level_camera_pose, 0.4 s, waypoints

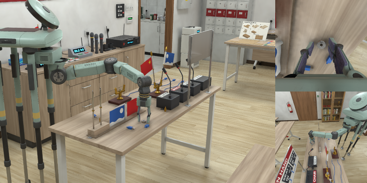R 48 820 1982, 0 100 0, 98 0 -20, 46. Base. Camera 1625, 0 31 95, 100 -1 0
R512705745500600500598500480046 B500500500

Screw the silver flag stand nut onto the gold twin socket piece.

R512705745500600500598500480016
